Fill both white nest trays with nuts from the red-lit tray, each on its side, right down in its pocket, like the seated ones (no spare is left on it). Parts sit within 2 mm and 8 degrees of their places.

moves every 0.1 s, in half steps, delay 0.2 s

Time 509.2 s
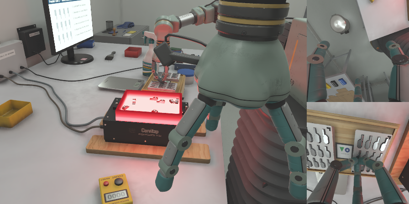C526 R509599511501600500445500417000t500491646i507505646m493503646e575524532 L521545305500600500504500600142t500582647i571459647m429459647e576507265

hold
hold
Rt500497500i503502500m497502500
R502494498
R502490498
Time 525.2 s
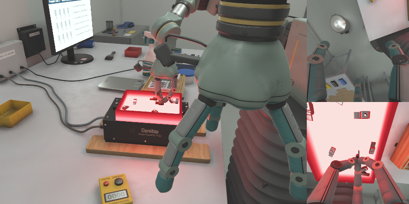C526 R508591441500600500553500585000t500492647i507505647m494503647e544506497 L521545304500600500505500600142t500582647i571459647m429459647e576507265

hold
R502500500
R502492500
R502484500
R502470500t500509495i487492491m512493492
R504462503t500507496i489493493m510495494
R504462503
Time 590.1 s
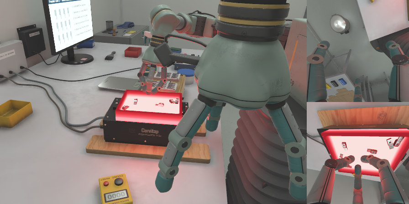C526 R495581440482597483584506447018t500482647i515508646m485509646e545535508 L521545304500600500504500600142t500582647i571459647m429459647e576507265

R464498515540390524500
R467500514543390521500
R467500514543392519500
R469502512542400516500
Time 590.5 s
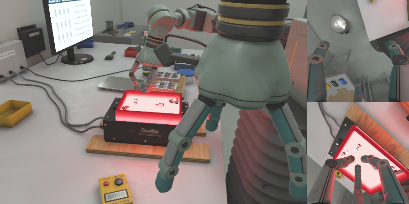C526 R489581442476597491596525509018t500482647i515508646m485509646e544529505 L521545304500600500504500600142t500582647i571459647m429459647e576507265

R473502513538412514500
R480504510531430510500
R484506507525446507500
R491506506518464503500
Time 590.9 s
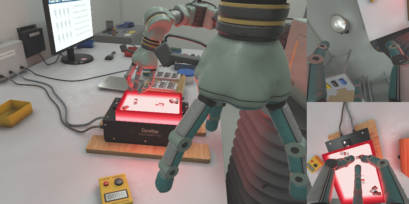C526 R484582444470595498572524565018t500482647i515508646m485509646e542524503 L521545304500600500504500600142t500582647i571459647m429459647e576507265

R495504503510478502500
R500502502
hold
hold
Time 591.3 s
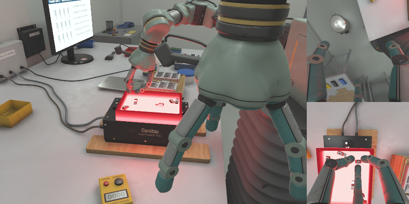C526 R481583445468595501553517583018t500482647i515508646m485509646e542522501 L521545304500600500504500600142t500582647i571459647m429459647e576507265

hold
hold
R504520503500498500500
R504540503500496500500
R504546503
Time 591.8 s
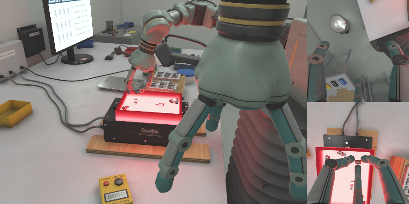C526 R481584445468595501551516584018t500482647i515508646m485509646e542522501 L521545304500600500504500600142t500582647i571459647m429459647e576507265

R504536503
R506520501
R510508502
R512506502
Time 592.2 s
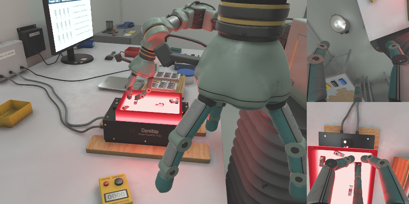C526 R481590445468595501550516585018t500482647i515508646m486508646e541526502 L521545304500600500504500600142t500582647i571459647m429459647e576507265

R514504503m495502503
R516502503m494503504
R518502501500500500500m492504504
R518502501m491505505
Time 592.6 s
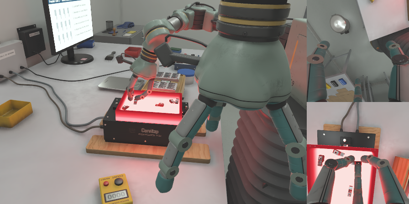C526 R482591445467595501550516585015t500482647i515508646m490506644e542526502 L521545304500600500504500600142t500582647i571459647m429459647e576507265

R516502501m490506505
R516498501
R516494501m489507505
R514484503m489506504
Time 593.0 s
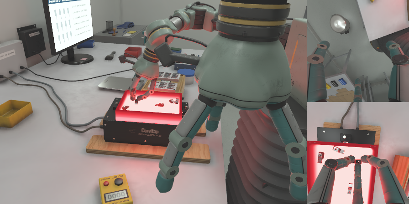C526 R484590445467594501550517585015t500483647i515508646m490506645e542526503 L521545304500600500504500600142t500582647i571459647m429459647e576507265

R510468502500498500500m500500499
R508452502502492498500m505497498
R506442501507482497500
R502442502512460490500
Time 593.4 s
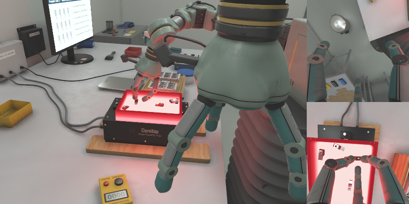C526 R486589445468595501550516585023t500483647i515508646m479512649e543525504 L521545304500600500504500600142t500582647i571459647m429459647e576507265

R500446502519438485500m502499499
R498458502522418482500
R498468502522406480500
R498482502521400478500
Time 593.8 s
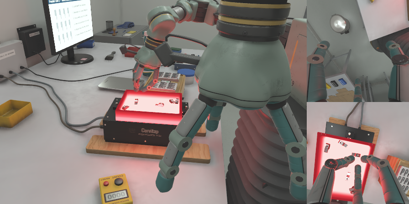C526 R487580445472596501534509594019t500482647i515508646m485509647e544518503 L521545304500600500504500600142t500582647i571459647m429459647e576507265

R498490502519398477500
R500502502515396476500
R498510502512396478500
R500520502508404479500
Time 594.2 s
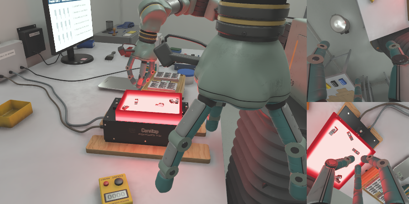C526 R486577445483599500481496598018t500482647i515508646m485509647e542513498 L521545304500600500504500600142t500582647i571459647m429459647e576507265

R500526502505416483500
R500532502503434486500
R500536502500452490500
R502530502499470494500
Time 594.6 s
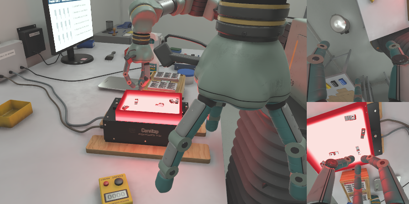C526 R486580445496600500433497574018t500482647i515508646m485509647e540512494 L521545304500600500505500600142t500582647i571459647m429459647e576507265

R502520502
R504510503500494500500
hold
hold
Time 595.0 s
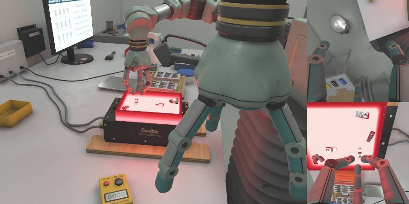C526 R486585445500600500418500557018t500482647i515508646m485509647e538515492 L521545304500600500505500600142t500582647i571459647m429459647e576507265

hold
R502476502500498500500
R504450501502496498500
R511416498505486497500
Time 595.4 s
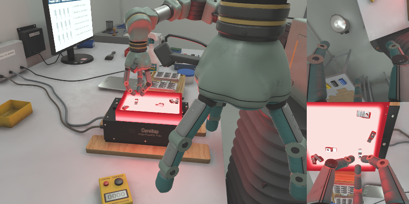C526 R486586445500600500418500557018t500482647i515508646m485509647e538515492 L521545304500600500504500600142t500582647i571459647m429459647e576507265

R520398492512472492500
R536414485520448481500
R545450478526428472500
R545508478524430470500
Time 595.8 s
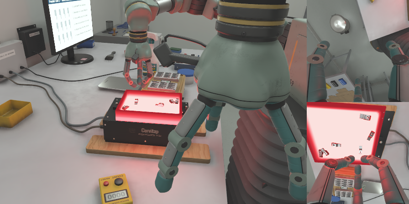C526 R487575445502600502414500551018t500482647i515508647m485509647e539508490 L521545304500600500504500600142t500582647i571459647m429459647e576507265

R534552484517446475500
R522570492511468484500
R513566498506482491500
R508546502
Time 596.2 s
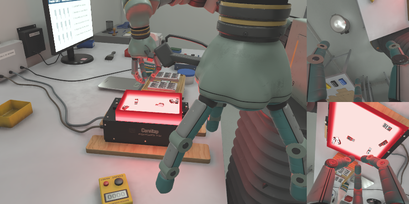C526 R494573442512598518402509518018t500482647i515508647m485509647e537502479 L521545304500600500504500600142t500582647i571459647m429459647e576507265

R506528501
hold
hold
hold
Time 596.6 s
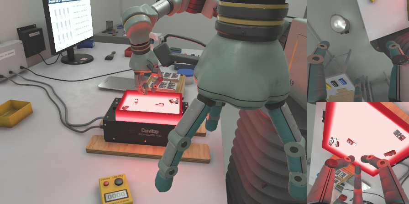C526 R495582441515597521401513510018t500482647i515508647m485509647e535507478 L521545305500600500505500600142t500582647i571459647m429459647e576507265

hold
Rm499500500
Rt500486504i512507504m488507504
Rt500462505i534520505m466520505
Rt500428492i557533497m443533497
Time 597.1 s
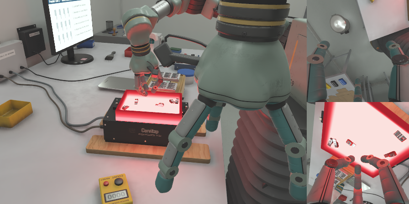C526 R495582441515597521401513510019t500482647i515508647m485509647e535507478 L521545304500600500504500600142t500582647i571459647m429459647e576507265

Rt500428482i566538482m439536485
Rt500450479i552530476m454527481
Rt500475483i529517481m472516483
Rt500489491i512507489m484509487
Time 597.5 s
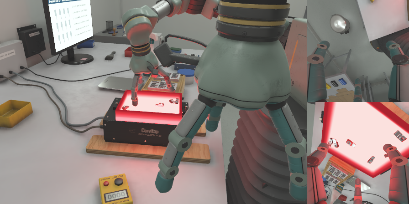C526 R495582441515597521401513510142t500408640i576544644m427543645e535507478 L521545304500600500504500600142t500582647i571459647m429459647e576507265

hold
Ri502501498
Rt500498497
R504498503498502502500t500500499
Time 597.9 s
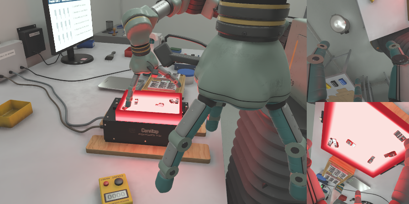C526 R495582441515597521401513510142t500391628i594554630m405555629e535507478 L521545304500600500504500600142t500582647i571459647m429459647e576507265

R506492503497512506500
R509486504494522511500
R513476507488538518500
R517470507484550521500
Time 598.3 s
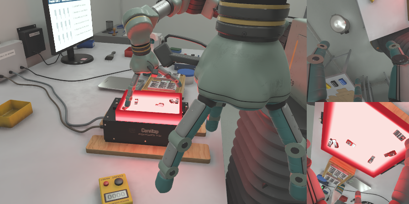C526 R495582441514597520402512513142t500391627i595555629m405555629e535508478 L521545304500600500504500600142t500582647i571459647m429459647e576507265

R517466507481556523500
R517468505480554520500
R515472505482546517500
R513478505486536511500
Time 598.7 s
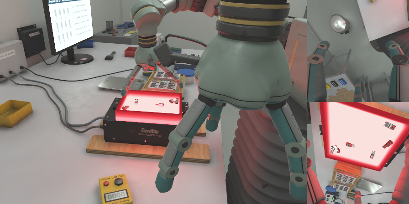C526 R497578442506599509408502539142t500391627i595555629m405555629e539507488 L521545304500600500505500600142t500582647i571459647m429459647e576507265

R509486504490524508500
R506490503493514505500
hold
R504496503498504500500
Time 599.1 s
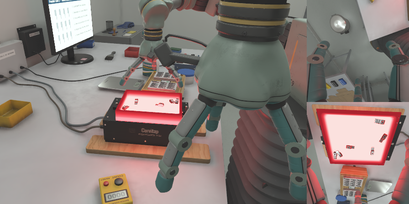C526 R499575442500600501417500556142t500391627i595555629m405555629e543507495 L521545304500600500505500600142t500582647i571459647m429459647e576507265

hold
hold
R502498500500500500500
hold
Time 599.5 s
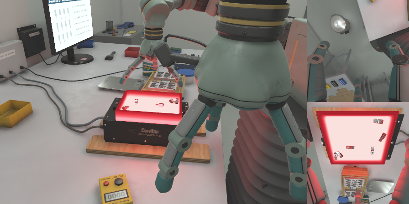C526 R499574442500600500418500558142t500391627i595555629m405555629e543507497 L521545304500600500504500600142t500582647i571459647m429459647e576507265

R502502500502494498500
R498508500507482495500
R494518499512468490500
R490528498518452483500
R486538497521438478500
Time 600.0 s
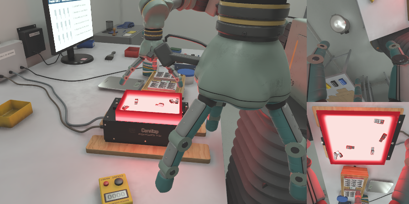C526 R499575442501600501417500555142t500391627i595555629m405555629e543507495 L521545304500600500504500600142t500582647i571459647m429459647e576507265

R482544497522430472500
R484542497520438473500
R490538498514460482500
R498532500
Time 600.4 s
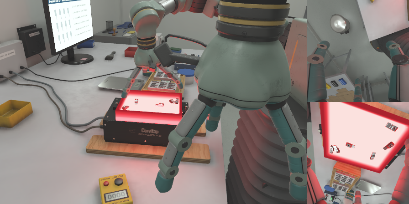C526 R496581442510599513404506528142t500391627i595555629m405555629e537508485 L521545304500600500504500600142t500582647i571459647m429459647e576507265

R502526502
R504520503
R504514503
hold
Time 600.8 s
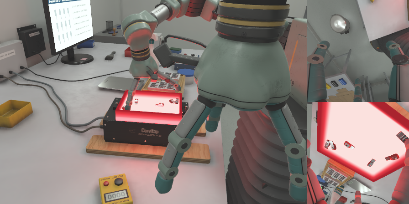C526 R495587441515597521402513511142t500391627i595555629m405555629e534510478 L521545304500600500504500600142t500582647i571459647m429459647e576507265

R502504500
R504502503
R505502505i501501499
R510500512
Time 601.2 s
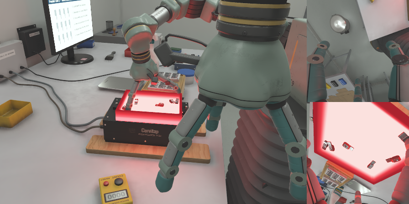C526 R495589441515597521401513511142t500391627i595555629m405555629e534511478 L521545304500600500505500600142t500582647i571459647m429459647e576507265

R516500522i501501499
R522500531
R526500536
R527500538
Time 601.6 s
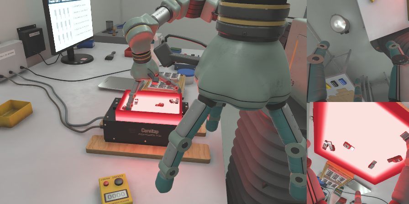C526 R496589443515597521401512511142t500391627i596556628m405555629e534511480 L521545304500600500504500600142t500582647i571459647m429459647e576507265

R527498538i499499501
R527498538
R526498536
R522500531i499499501
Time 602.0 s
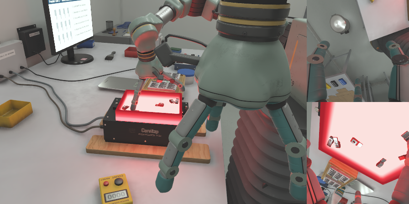C526 R500589448514597521401512511142t500391627i597556627m405555629e537510486 L521545304500600500504500600142t500582647i571459647m429459647e576507265

Ri499499501
R508494510
R505486505
R504472503i499499501
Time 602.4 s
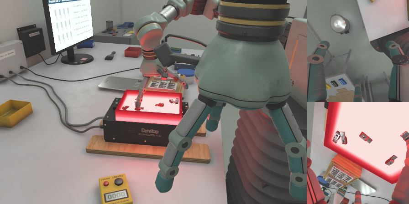C526 R503589453514597521401512511142t500391627i596555628m405555629e539510491 L521545304500600500505500600142t500582647i571459647m429459647e576507265

R502454502
R502430500
R502404500i500501500
R504396501
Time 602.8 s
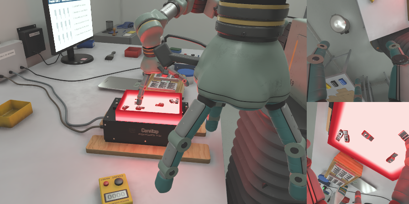C526 R503585453515597521401513511142t500391627i595554629m405555629e540507491 L521545304500600500504500600142t500582647i571459647m429459647e576507265

R504406503
R504448503
R502508502e493516503
R502552502
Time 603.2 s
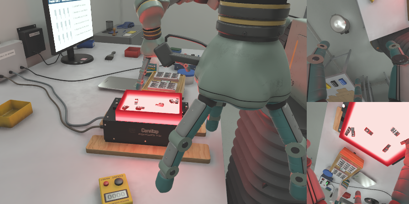C526 R504571453515597521401513511142t500391627i595555629m405555629e544498490 L521545304500600500504500600142t500582647i571459647m429459647e576507265

R502566502
R502554502
R504534501
R504518501
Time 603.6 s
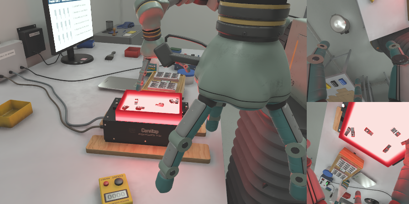C526 R503575453515596521401513511142t500391627i595555629m405555629e542502490 L521545304500600500504500600142t500582647i571459647m429459647e576507265

hold
hold
hold
hold
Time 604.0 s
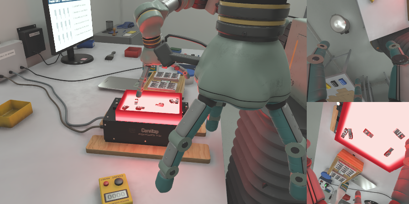C526 R504579453515597521401513511142t500391627i595555629m405555629e541504491 L521545304500600500504500600142t500582647i571459647m429459647e576507265

hold
Rt500503504i497498503m502498503
Rt500512510i489493509m510494509
Rt500520516i481489515m519489515
Rt500518513i479488515m521488515
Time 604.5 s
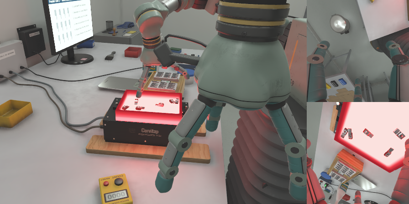C526 R503579453515597521401513511142t500393629i594555630m406554630e541505491 L521545304500600500504500600142t500582647i571459647m429459647e576507265

Rt500515510i485491510m516491510
Rt500509505
Rt500506503
Rt500502501
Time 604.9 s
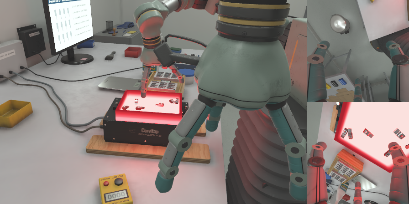C526 R503579453515597521401513511142t500414645i573542646m427542646e541505491 L521545304500600500504500600142t500582647i571459647m429459647e576507265

Rt500505500i496497500m504498500
R502494500t500512500i489494500m511494500
R500488500500504502500m510494500
R499482496501512504500t500509500i490495500m509494500
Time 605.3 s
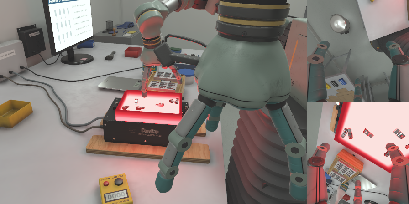C526 R503579453515597521401513511142t500420647i569540647m431540647e541505491 L521545304500600500504500600142t500582647i571459647m429459647e576507265

R497482493503518505500t500506500i490494500m509494500
R496484491505524507500t500506500i490494500m510494500
R494486491507526507500t500506500i490494500m510495500
R492488490506528509500t500506500i490494500m510495500
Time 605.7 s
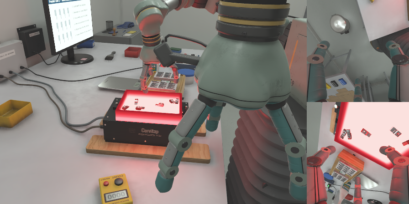C526 R503577452515597521402511518114t500433647i556532647m444532647e541504490 L521545304500600500504500600142t500582647i571459647m429459647e576507265

R492488490506528509500t500507500i490494500m510495500
R494490489506528509500t500508500i490494500m510494500
R494492489504528509500t500509500i490494500m510494500
R494494489505530507500t500509500i490494500m510494500
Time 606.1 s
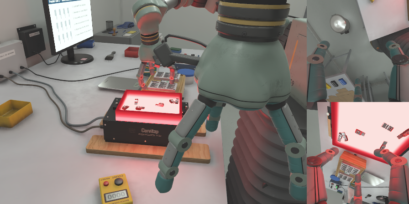C526 R501576450514596523406505533091t500441647i544525647m456526647e541503488 L521545304500600500504500600142t500582647i571459647m429459647e576507265

R494494491505530507500t500509500i489494500m511494500
R494494489506530509500t500509500i489494500m511494500
R494496489506528509500t500512500i489494500m511494500
R494496489506528509500t500512500i489494500m511493500
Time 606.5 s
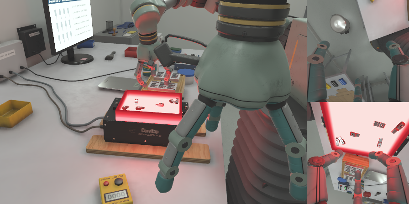C526 R500575448513596524412500548065t500452647i532518647m468519647e540503485 L521545304500600500504500600142t500582647i571459647m429459647e576507265

R492496490504528509500t500513500i489493500m511493500
R492496488504528509500t500514499i493496499m510494499
R494498489504528509500t500514499i495497499m506497499
R494498489506528509500t500513500i496498500m504498500
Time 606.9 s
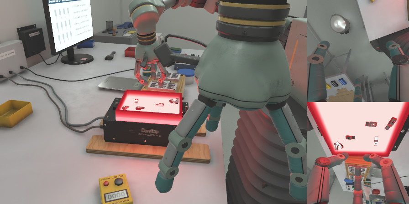C526 R498574446512596525421494562036t500467647i519511647m480511647e539503483 L521545304500600500504500600142t500582647i571459647m429459647e576507265

R494498491506528509500t500502499i495497498m504498498
R494500491506528509500t500504498i490494496m509495496
R494500491504528509500t500502499i499499499m501499499
R494500489504528511500t500507499i496498499m504498499
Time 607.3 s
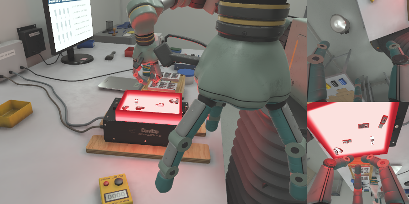C526 R497574444512596526433488573020t500479646i514508646m486508646e537503480 L521545304500600500504500600142t500582647i571459647m429459647e576507265

R492500488504528511500t500509498i494497497m507496497
R494500489504528511500t500500501i503502502m496502502
R494500489504528509500t500498502
R494500489504528509500i507504503
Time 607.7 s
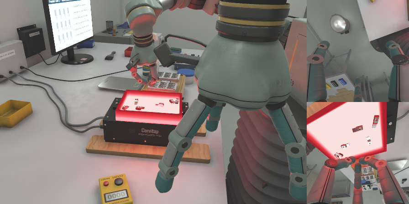C526 R495575442511596527446483582005t500486644i508505643m493504643e536504478 L521545304500600500504500600142t500582647i571459647m429459647e576507265

R492500490504528511500
R492502490504530511500
R494502491504528511500
R494504489504528509500
